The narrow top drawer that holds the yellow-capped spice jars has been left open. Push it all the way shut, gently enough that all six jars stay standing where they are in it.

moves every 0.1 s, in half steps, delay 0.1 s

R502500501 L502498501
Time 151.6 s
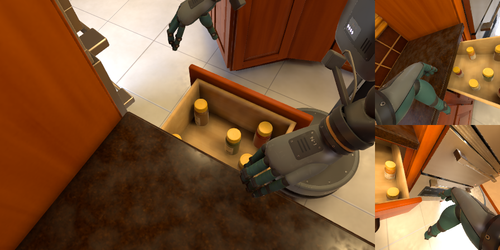C561 R498644394500600500403500478096t515488623i521606624m504606625r487607622l472604602e544621458 L536625293500600500597500522096t515512623i521394624m504394625r487393622l472396602e609615272

R509500504499496502500
R520502509497490503500
R535508515495484507500 L503500503
R550516520493474512500
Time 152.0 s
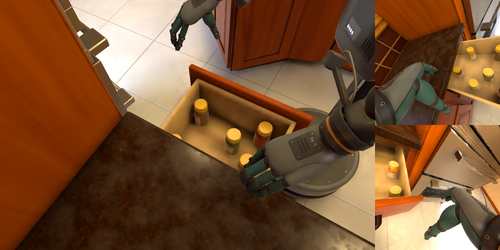C561 R501645395498600499404498473096t515488623i521606624m504606625r487607622l472604602e546622460 L536625293500600500597500522096t515512623i521394624m504394625r487393622l472396602e609615272

R561526520490468513500
R563536516487464514500
R560546508487460516500
R555552500488460517500
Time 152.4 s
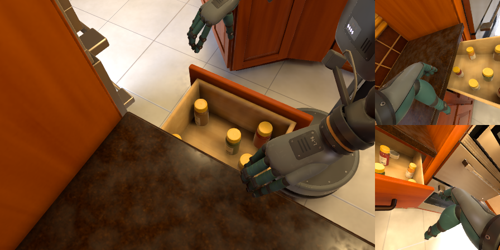C561 R513652398488599489415485450096t515488623i521606624m504606625r487607622l472604602e557626475 L536625293500600500597500522096t515512623i521394624m504394625r487393622l472396602e609615272

R547554488489460515500
R540556478487460514500
R530550471487464514500
R520540469490470513500
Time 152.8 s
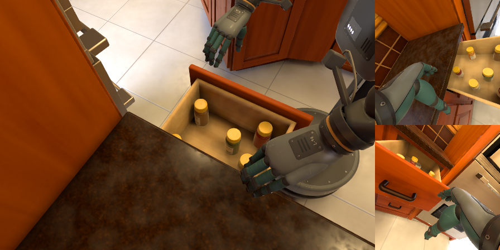C561 R522664394482595476436470429096t515488623i521606624m504606625r487607622l472604602e570629485 L536625293500600500597500522096t515512623i521394624m504394625r487393622l472396602e609615272

R511528470493478510500
R506518476495484507500
R504510486497490503500
hold
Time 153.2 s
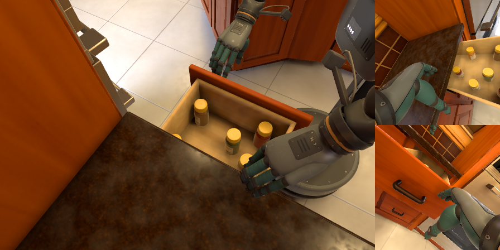C561 R524669388480593469451463421096t515488623i521606624m504606625r487607622l472604602e570632484 L536626293500600500597500522096t515512623i521394624m504394625r487393622l472396602e609615272

hold
R502500501
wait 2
R499498493
R493498486
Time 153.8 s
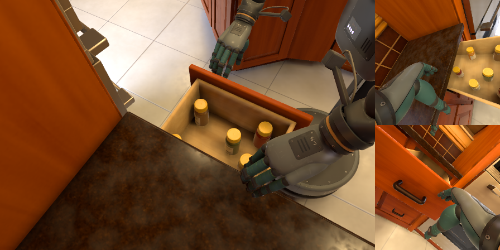C561 R524669387480593468451462421096t515488623i521606624m504606625r487607622l472604602e569633484 L536625293500600500597500522096t515512623i521394624m504394625r487393622l472396602e609615272

R490500483
R490500483
R488498477
R482500471
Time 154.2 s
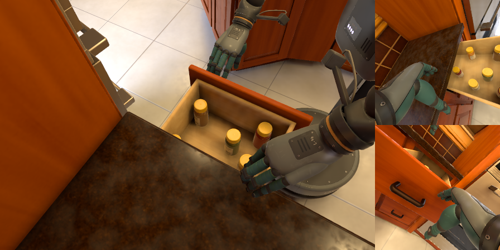C561 R522669383480593468451462421096t515488623i521604625m504604626r487607622l472604602e566635481 L536625293500600500597500522096t515512623i521394624m504394625r487393622l472396602e609615272

R475502461497500501500m500503499 L500500500
R472502453497502503500i500502499m500504499
R470502448497502503500
R467502444494500504500i500503499m500505499
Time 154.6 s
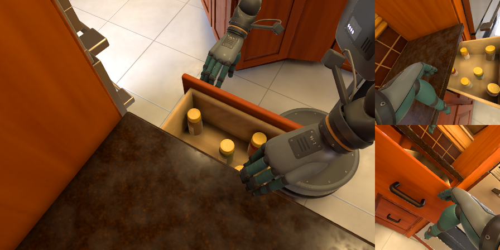C561 R515670373479592466451460423096t515488623i521604625m504604626r488607622l472604602e558641472 L536625293500600500597500522096t515512623i521394624m504394625r487393622l472396602e608615272

R466502444494500504500
R466502444494500504500i500504499m499505499
R467502444494500504500m499505499
R467502444496500505500
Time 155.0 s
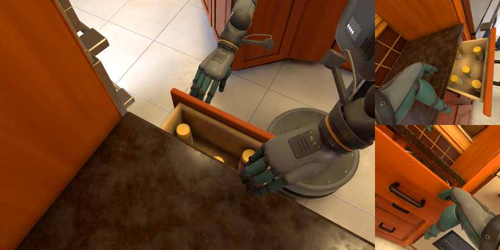C561 R508671362477590462452456424096t515488623i521604625m504605625r488607622l472604602e553645463 L536625293500600500597500522096t515512623i521394624m504394625r487393622l472396602e608615272

R467500444496500505500
R467500444494500504500i500504498m499505499
R467500444493500506500
R467500446493500506500i500505498
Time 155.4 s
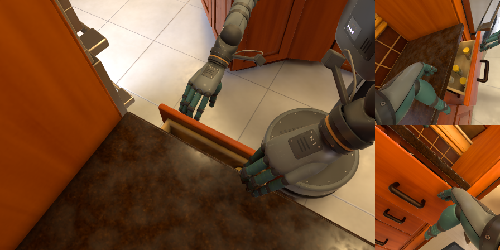C561 R500671348474587459454451426096t515488623i521604625m504605625r488607622l472604602e547648448 L536625293500600500597500522096t515512623i521394624m504394625r487393622l472396602e608615272

R469500450494500504500m500506499e480488450
R472500453494502504500e481482453
R476500459i501506498m500506499
R479500467497500501500
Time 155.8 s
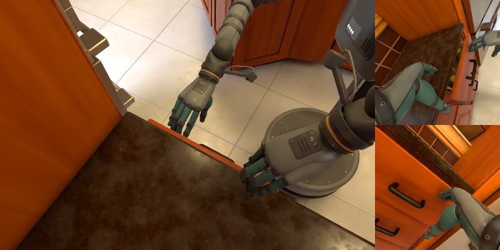C561 R493672337472585456454448428096t515488623i521605624m504606625r488607622l472604602e543645438 L536625293500600500597500522096t515512623i521394624m504394625r487393622l472396602e609615272

R485498474e489484469
R489498480e489480476
R491498485e492482479
R494498489m501503500e495486482
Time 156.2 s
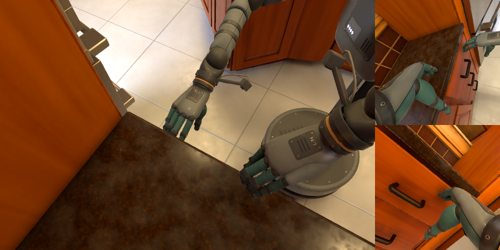C561 R490672333472585455455447428096t515488623i521608623m504608625r488607622l472604602e542642433 L536626293500600500597500522096t515512623i521394624m504394625r487393622l472396602e609615272

R497500492i500501500e495486487
R497500497i500497501m500497501e496488489
Ri499497501m500498500e497492492 L502498501
R500502500i499498501
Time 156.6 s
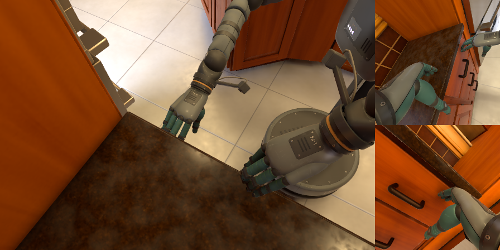C561 R489671331472585455455447428096t515488623i521606624m504607626r488607622l472604602e541640431 L536625293500600500598500522096t515512623i521394624m504394625r487393622l472396602e608615272

R502504501500500500500
hold
Ri500502500
R505498504
R513496516i501502499
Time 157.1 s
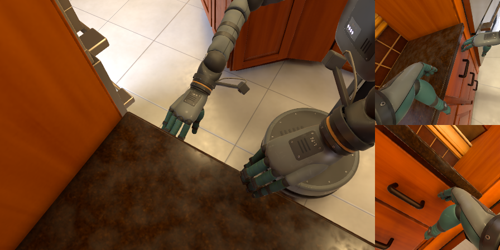C561 R489672331472585455455447428096t515488623i521605624m504606625r488607622l472604602e541640431 L536625293500600500597500522096t515512623i521394624m504394625r487393622l472396602e609615272

R521494533
R534490556i500501500 L502498505
R546484570
R548484575m500499500
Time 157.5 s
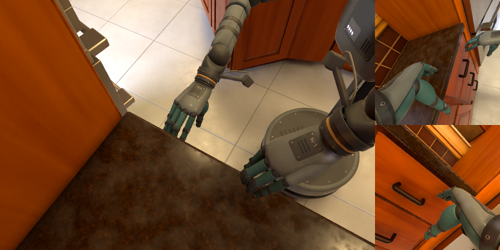C561 R494670339472585455455447428096t515488623i521604625m504607625r488607622l472604602e543642443 L536625293500600500597500522096t515512623i521394624m504394625r487393622l472396602e608615272

R546484570
R535488554
R524494536
R512498518
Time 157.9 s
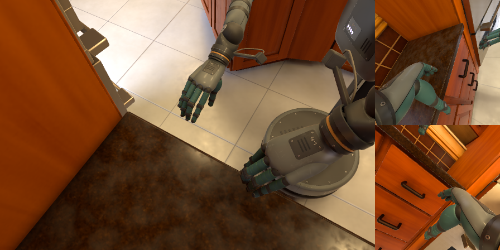C561 R502667352471585455455447428096t515488623i521605624m504606625r488607622l472604602e547642455 L536625293500600500598500522096t515512623i521394624m504394625r487393622l472396602e609615272

hold
hold
hold
R504498502
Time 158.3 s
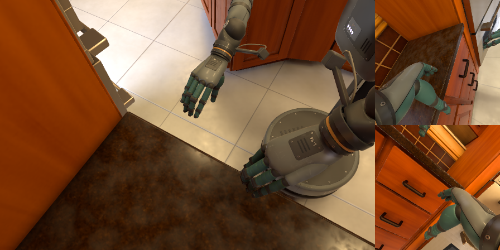C561 R503667354472585455455447428096t515488623i521605624m504606625r488607622l472604602e548641457 L536625293500600500597500522096t515512623i521394624m504394625r487393622l472396602e609615272

hold
hold
hold
hold
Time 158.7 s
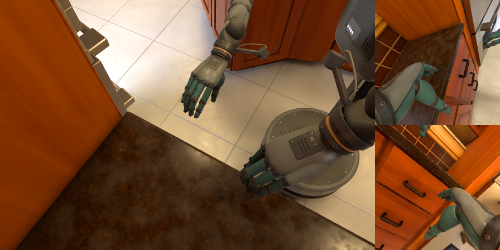C561 R503667354472585455455447428096t515488623i521605624m504606625r488607622l472604602e548641457 L536625293500600500597500522096t515512623i521394624m504394625r487393622l472396602e609615272

hold
